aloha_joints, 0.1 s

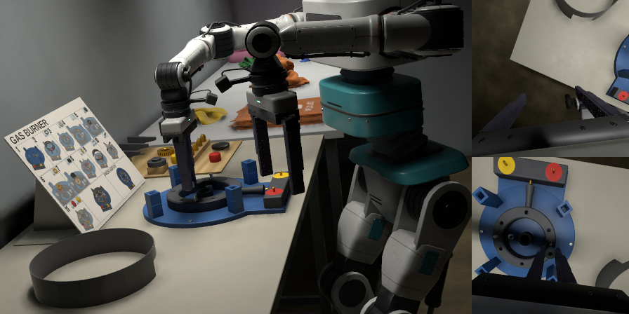R joints 92 -2 -99 54 -84 84 -94, 543 23 85, 0 -1 -100, 50 87 -1, 24. L joints 113 69 -107 96 -81 94 -151, 449 410 177, 0 0 -100, 5 -100 0, 128. Torso joints 344. Base. Camera 867 1586 587, -26 -92 -28, -94 31 -14
[1.971, 1.203, -1.867, 1.672, -1.420, 1.634, -2.635, 1.00, 1.598, -0.033, -1.724, 0.948, -1.461, 1.468, -1.647, 0.19, 0.344, 0.000, 0.000, 0.000]

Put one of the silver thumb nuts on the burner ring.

[1.971, 1.203, -1.867, 1.672, -1.420, 1.634, -2.635, 1.00, 1.596, -0.031, -1.725, 0.963, -1.464, 1.464, -1.634, 0.00, 0.344, 0.000, 0.000, 0.000]
